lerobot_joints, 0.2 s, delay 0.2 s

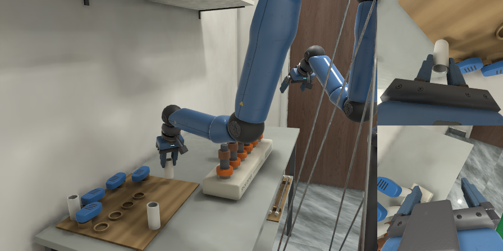R joints 24 -3 131 0 -83 0, 489 -398 314, 65 -29 -71, -40 -91 0, 94. L joints 7 9 84 7 -72 -19, 573 247 93, 37 -7 -93, 20 98 0, 34. Torso joints 768. Base. Camera -384 793 542, 80 -54 -27, -57 -82 -5
{"right_j1.pos": 24.2, "right_j2.pos": -3.4, "right_j3.pos": 130.9, "right_j4.pos": 0.2, "right_j5.pos": -82.5, "right_j6.pos": -0.3, "right_grip.pos": 100, "left_j1.pos": 6.6, "left_j2.pos": 9.1, "left_j3.pos": 84.1, "left_j4.pos": 6.9, "left_j5.pos": -72.3, "left_j6.pos": -19.3, "left_grip.pos": 36, "t1.pos": 768.4, "forward.pos": 0.0, "left.pos": 0.0, "turn_left.pos": 0.0}

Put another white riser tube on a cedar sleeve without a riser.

{"right_j1.pos": 24.1, "right_j2.pos": -3.4, "right_j3.pos": 130.9, "right_j4.pos": 0.2, "right_j5.pos": -82.5, "right_j6.pos": -0.3, "right_grip.pos": 100, "left_j1.pos": -1.7, "left_j2.pos": 5.7, "left_j3.pos": 100.2, "left_j4.pos": 3.6, "left_j5.pos": -84.3, "left_j6.pos": -9.9, "left_grip.pos": 26, "t1.pos": 768.4, "forward.pos": 0.0, "left.pos": -0.1, "turn_left.pos": 0.0}
